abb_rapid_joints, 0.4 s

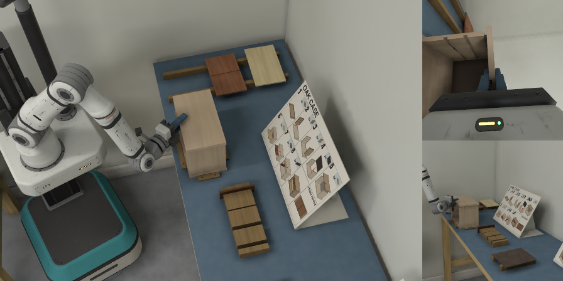R joints -39 34 125 -73 -83 -70, 310 479 174, -35 94 -1, 0 1 100, 12. Torso joints 449. Base. Camera 1408 -20 1680, -52 28 -81, 53 85 -4
MoveAbsJ [-39.4,34.2,124.7,-72.5,-82.8,-69.8], vmax, fine, tool0;
g_MoveTo 11.9;
Set_torso [449.2];
Set_base [0.0,0.0,0.0];

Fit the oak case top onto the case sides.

MoveAbsJ [-39.5,34.7,124.8,-72.3,-83.1,-70.6], vmax, fine, tool0;
g_MoveTo 0.0;
Set_base [-0.1,0.0,0.0];
